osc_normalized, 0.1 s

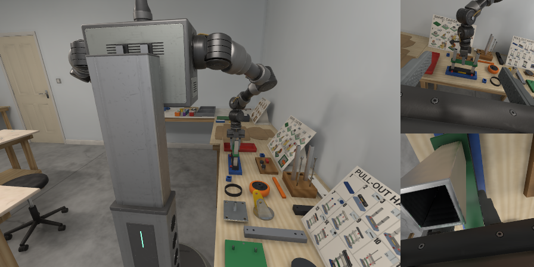R 444 -367 882, -13 0 -99, 2 -100 -1, 35. L 469 72 1188, 0 -99 -16, -100 0 0, 110. Base. Camera -641 -292 1353, 94 13 -33, 13 -99 -2

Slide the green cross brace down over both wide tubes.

[-0.001, -0.001, -0.002, 0.000, 0.000, 0.000, 1.00, 0.000, 0.000, 0.000, 0.000, 0.000, 0.000, -1.00, 0.000, 0.000, 0.000]
